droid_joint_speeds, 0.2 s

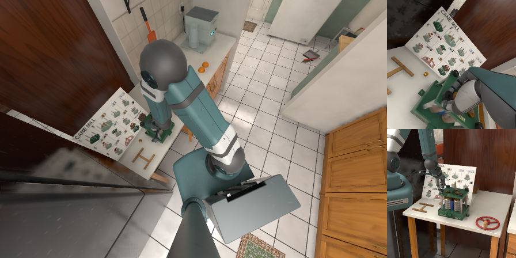R joints -34 34 136 -29 -7, 416 255 191, 6 -4 -100, 77 64 2, 11, tips 16 28 124, 16 65 125, 7 45 63. Torso joints 858. Base. Camera -2 151 929, 41 -15 -90, -35 -94 0

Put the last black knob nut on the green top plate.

[0.01, 0.04, 0.00, -0.04, 0.00, 1.00, 0.000, 0.000, 0.000, 0.000, 0.000, 0.000, 0.000, 0.000, 0.000, 0.000, 0.000, 0.000, 0.00]
